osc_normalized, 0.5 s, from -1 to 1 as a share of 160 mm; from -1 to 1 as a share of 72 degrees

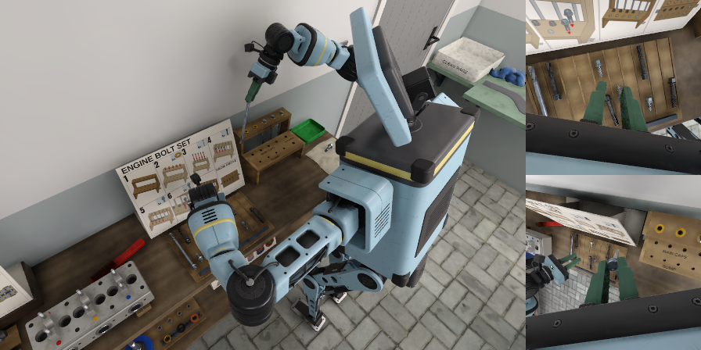R 516 138 390, 13 42 -90, 31 -88 -36, 13. L 400 426 132, 30 -28 -91, -51 -85 9, 21. Base. Camera -86 753 1002, 42 -50 -76, -71 -70 7

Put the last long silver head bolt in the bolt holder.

[0.285, -0.453, 0.080, -0.257, -0.069, -0.143, 1.00, -0.195, 0.668, -0.383, 0.122, 0.216, 0.254, 0.62, 0.000, 0.000, 0.000]
